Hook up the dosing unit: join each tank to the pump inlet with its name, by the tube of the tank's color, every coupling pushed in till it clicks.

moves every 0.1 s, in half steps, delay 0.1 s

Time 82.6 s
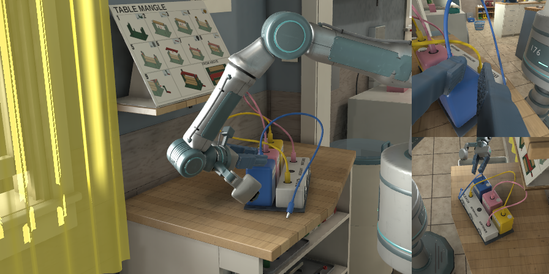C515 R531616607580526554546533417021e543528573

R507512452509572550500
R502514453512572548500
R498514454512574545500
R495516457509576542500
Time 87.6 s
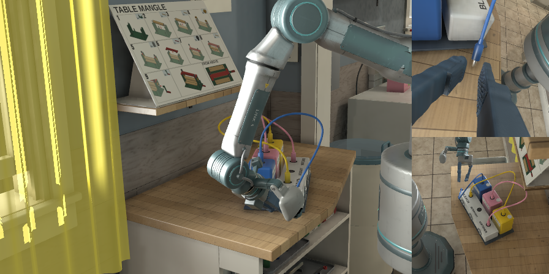C515 R542644589557561555575489434021e548519560

R541502542498502501500
R538510539
R532516531
R524516519
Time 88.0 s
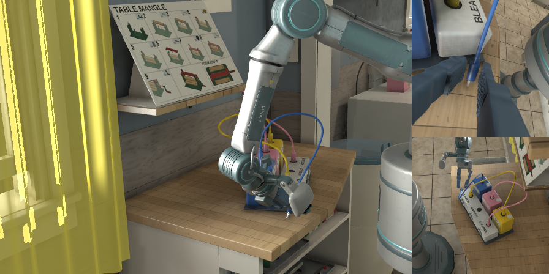C515 R550645597557562554574489434021e549516565

R513508510
hold
hold
R503498500500500500479
hold
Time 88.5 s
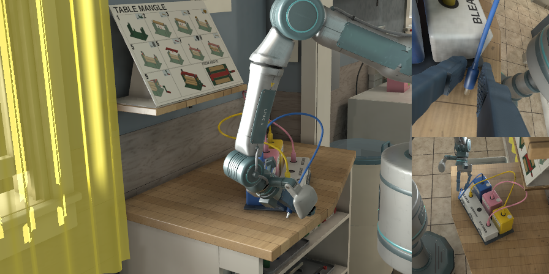C515 R552647599557562554574489434021e548517567

hold
hold
hold
hold
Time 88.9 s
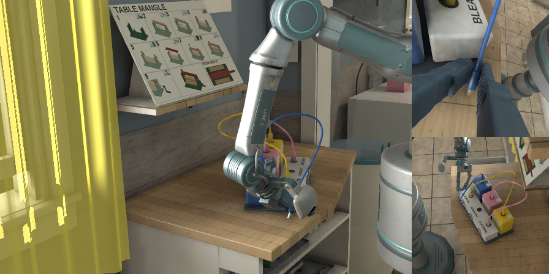C515 R552647599557562554574489434013e548518567

hold
hold
R503472503500498500500
R504446507504492499500
R506422519512480498500
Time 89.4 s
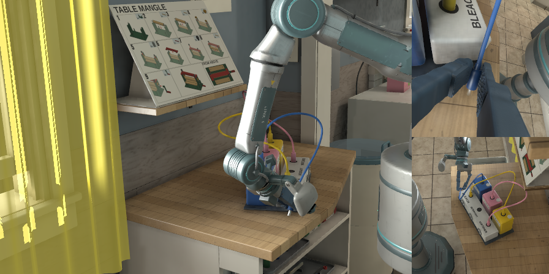C515 R552644599557562555575489435013e549516567

R507410530519466494500
R508400546525458492500
R508398562526458491500
R505404574526458491500
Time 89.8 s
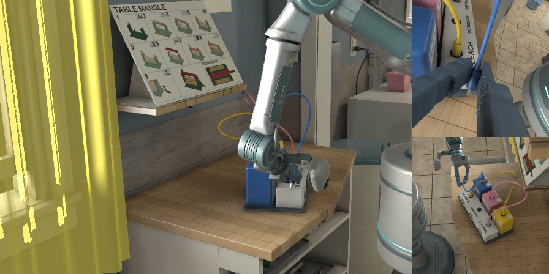C515 R553625607542551575589494454013e557504563

R502410582527458488500
R497416589527460488500
R492424593527460488500
R491432597524462488500
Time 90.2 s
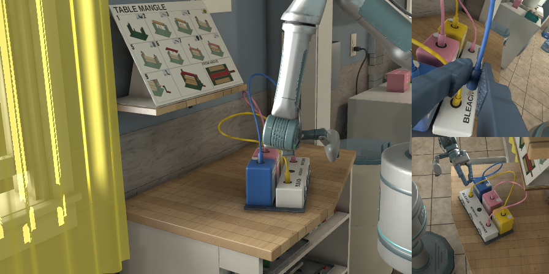C515 R552607624521534592598492481013e564494566

R488438600524462488500
R486444604524462488500
R484450605524462488500
R483456606523462491500
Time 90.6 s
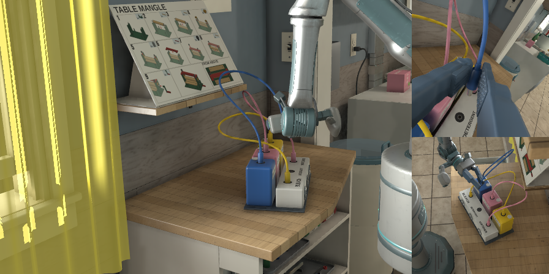C515 R549595645497518598598484506013e568490578

R480460606522460492500
R476468607523456496500
R475476603521452500500
R477490585520446504500
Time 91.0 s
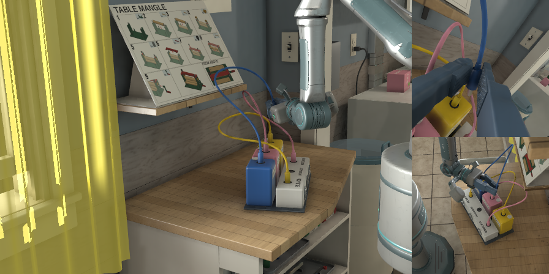C515 R544587668468503595592476532013e572490599

R485500560515442508500
R495512528506442510500
R506522500501442510500
R515536471495440510500
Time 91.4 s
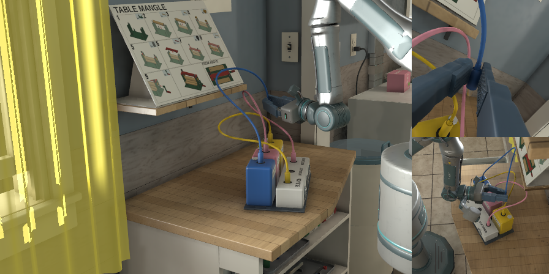C515 R541588678434493575574477564013e581497627

R523548449489440509500
R530562430484442506500
R532570418483444501500
R533576415483446499500
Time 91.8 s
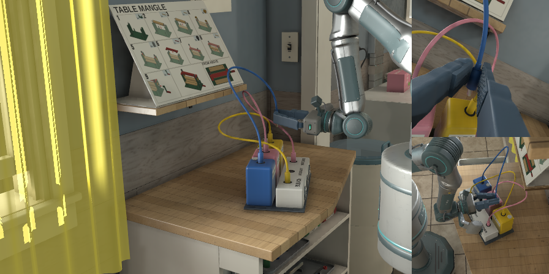C515 R546599667410494542543487590013e596507649

R530580417485448497500
R524580430485450497500
R516574445489456496500
R509566464493470495500
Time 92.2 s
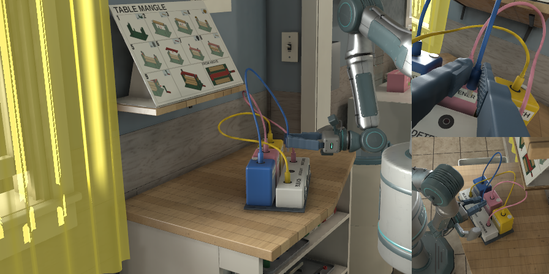C515 R551615651400498508508498600013e609522664

R503554479496484495500
R499530490499492498500
R502510496
hold
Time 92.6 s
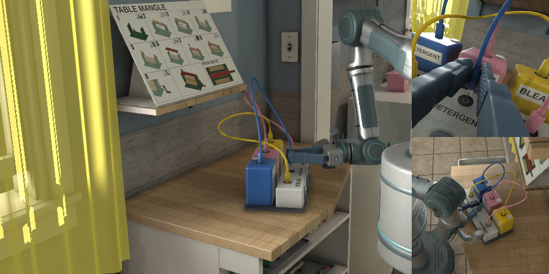C515 R552624648400499497497500600013e611532669

hold
hold
hold
R499496496
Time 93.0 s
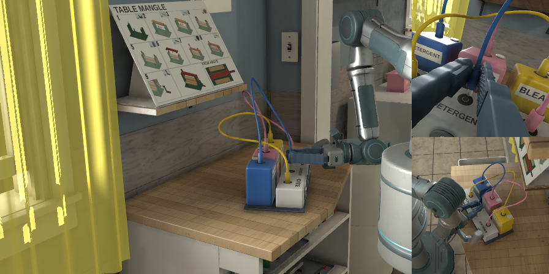C515 R552625648400500497497500600013e611532669

R498496494
hold
hold
hold
R502504496
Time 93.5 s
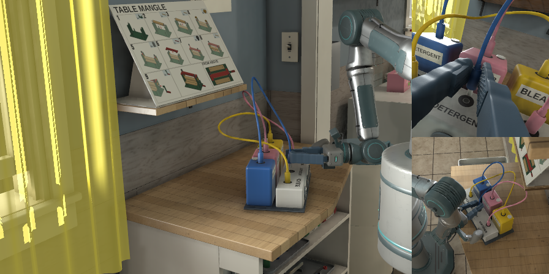C515 R552624647400500497497500600013e611532669

R502512496
R502514496
R502512496
R500514497
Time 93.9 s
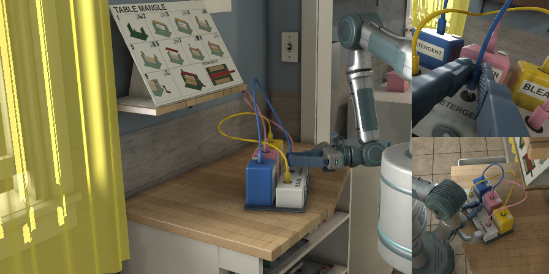C515 R552627647400499497497500600013e611535669

R500516497
R500512497
R500508497500500497500
hold
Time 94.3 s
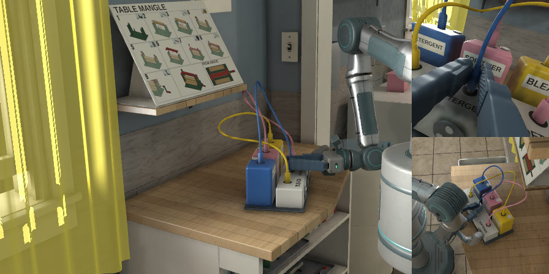C515 R552629647400499497497500600013e610538670

R500502497
R500502497502500499510
R499500498502500499505
R499498498
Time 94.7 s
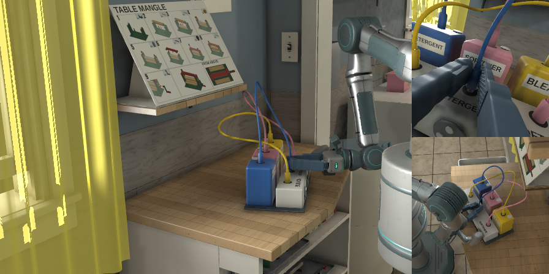C515 R552630647400500497497500600015e610538670

R497494497500500500500
R496494495
hold
hold
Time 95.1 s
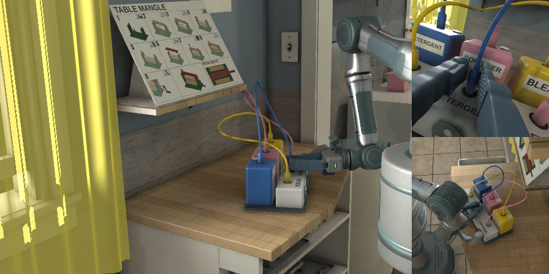C515 R551629647400500497497500600018e610537670

R502498496500500500482
hold
hold
hold
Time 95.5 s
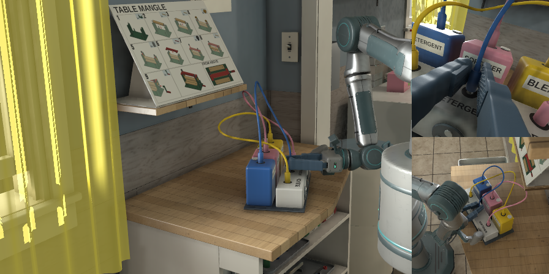C515 R551629647400500497497500600013e610537670

hold
R500506497
R500514497
R500522497
R500528497
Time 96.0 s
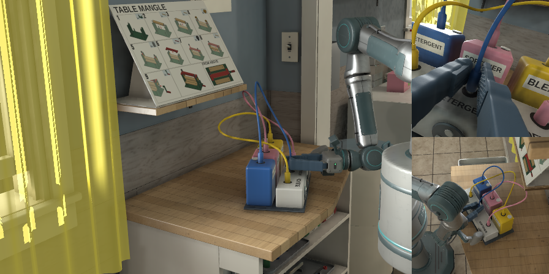C515 R551630647400499497497500600013e609538670

R500524497
R500518497
R500510497
R500500497
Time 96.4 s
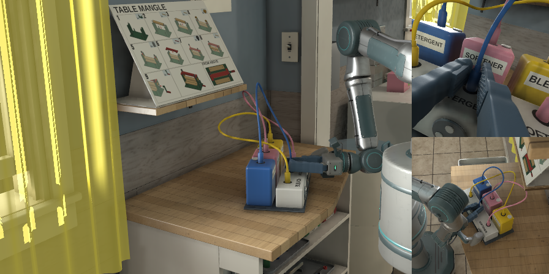C515 R551631647400498497497500600013e609540670

R500498497
R500494497
hold
hold
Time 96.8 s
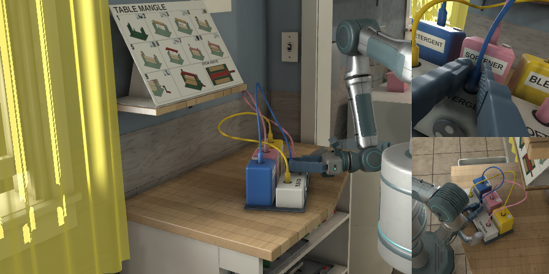C515 R551631647400500497497500600013e609539670

hold
R500496497500500500510
R503496497500500500508
R520492499
R537488500
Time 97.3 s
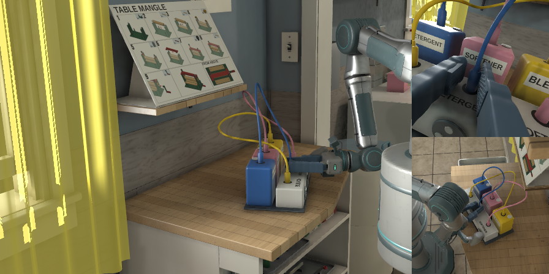C515 R551631647400500497497500600023e610539670

R554480502
R562474502
R568466500
R568458500500500500534
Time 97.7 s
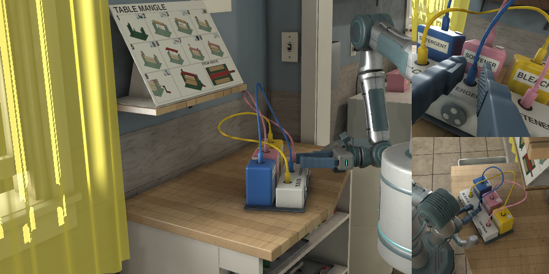C515 R561627648400500497497500600021e623535672

R561458498
R551460496
R540466495
R530472495
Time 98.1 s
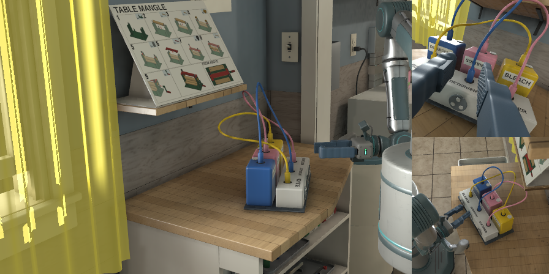C515 R574619648400500497497500600048e639527671

R516482497
R506492498
hold
hold
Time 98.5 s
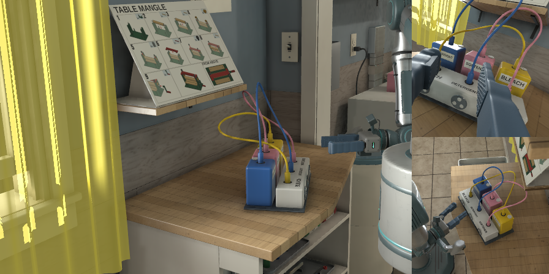C515 R578615648400500497497500600055e645522669

hold
hold
hold
hold
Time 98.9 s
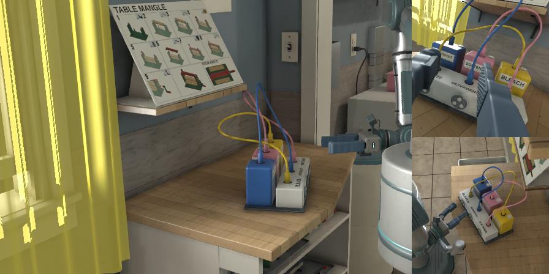C515 R579615648400500497497500600055e645523669

hold
hold
hold
hold
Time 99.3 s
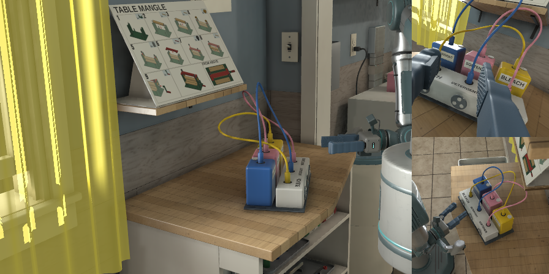C515 R579615648400500497497500600055e645523669

done
